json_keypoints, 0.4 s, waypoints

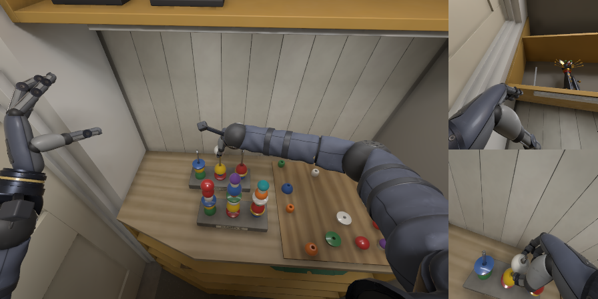R 647 -137 212, 13 26 -96, 91 -41 1, 24, tips 15 19 124, 15 71 125, 7 45 62, -10 43 56, -22 42 51. L 517 182 554, 72 -69 -3, -41 -39 -82, 96, tips 15 12 123, 21 -106 124, 4 -106 125, -13 -107 122, -28 -104 102. Camera 127 -20 787, 66 -17 -73, -25 -97 0
{"right": {"points": [631.7, -168.2, 327.0, 627.0, -127.6, 212.1, 666.9, -145.7, 212.4], "thumb": [14.6, 19.2, 124.2], "index": [14.7, 70.8, 125.1], "middle": [6.7, 45.2, 62.3], "ring": [-10.5, 42.7, 55.7], "little": [-22.2, 42.4, 50.7]}, "left": {"points": [430.3, 265.1, 557.8, 493.2, 159.7, 505.9, 540.9, 204.9, 601.5], "thumb": [15.1, 12.0, 123.1], "index": [21.1, -105.7, 124.2], "middle": [4.0, -106.2, 125.3], "ring": [-12.5, -106.9, 121.5], "little": [-28.1, -104.4, 102.2]}}

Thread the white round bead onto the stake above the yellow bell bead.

{"right": {"points": [630.6, -168.1, 264.4, 633.4, -130.6, 149.5, 659.1, -142.3, 149.8], "thumb": [16.2, 36.9, 120.4], "index": [17.2, 53.2, 120.3], "middle": [6.7, 44.4, 62.9], "ring": [-10.7, 42.9, 55.4], "little": [-21.9, 42.3, 50.7]}, "left": {"points": [430.2, 265.1, 557.7, 493.4, 159.8, 505.9, 540.9, 205.2, 601.5]}}
